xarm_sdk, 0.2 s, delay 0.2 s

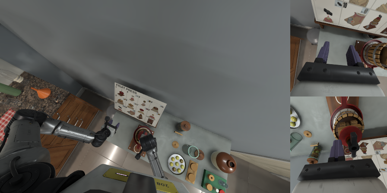R 178 -10 278, 0 0 -100, 22 98 0, 0. L 242 259 241, 63 -13 -77, -21 -98 0, 50. Base. Head 11 69. Camera 215 11 1023, 36 7 -93, 19 -98 0
right.set_servo_cartesian([177.6, -10.4, 278.1, 179.8, 0.0, 167.2])
right.set_gripper_position(0)
left.set_servo_cartesian([242.2, 259.0, 241.2, 180.0, -39.9, -12.1])
left.set_gripper_position(451)
base.move(0.0, 0.0, 0.0)
head.move(11.2, 68.7)

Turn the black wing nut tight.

right.set_servo_cartesian([166.6, 48.1, 277.1, 179.9, 0.0, 184.1])
right.set_gripper_position(2)
left.set_servo_cartesian([242.1, 259.0, 241.2, 180.0, -39.9, -12.1])
base.move(0.0, -0.2, 0.0)
